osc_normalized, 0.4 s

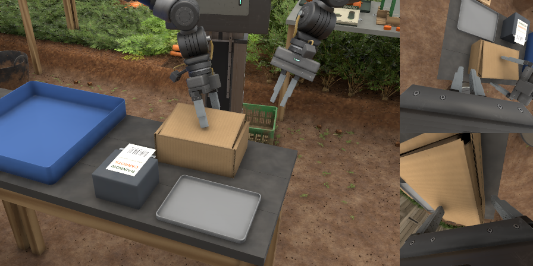R 540 32 97, 35 29 -89, -93 21 -30, 110. L 564 206 181, 35 -33 -88, -26 -93 25, 15. Base. Camera 1492 130 671, -83 -11 -55, -14 99 1

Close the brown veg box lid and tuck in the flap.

[-0.008, -0.003, -0.068, -0.015, -0.050, -0.008, -1.00, 0.000, 0.000, 0.000, 0.000, 0.000, 0.000, 0.72, 0.000, 0.000, 0.000]
